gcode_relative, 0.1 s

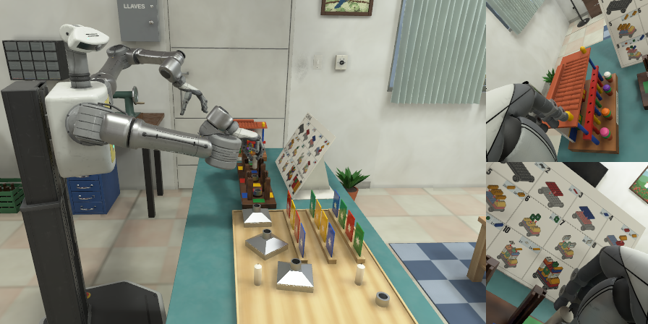R 689 -13 133, 21 -6 -98, 91 -34 22, 11, tips 16 37 134, 26 65 135, 7 64 135, -11 47 60. L 512 333 265, 0 0 -100, -97 -26 0, 104, tips 9 10 133, 25 -112 135, 6 -113 135, -11 -113 131. Base. Camera 153 -1310 649, 33 87 -36, 94 -34 1

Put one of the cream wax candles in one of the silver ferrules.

T1 G91 G1 X0.9 Y-0.5 Z-8.4 A0.0 B0.0 C0.0 S0.0
T1 M100 (thumb) -1.1 -2.3 0.1
T1 M100 (middle) 0.2 1.0 0.1
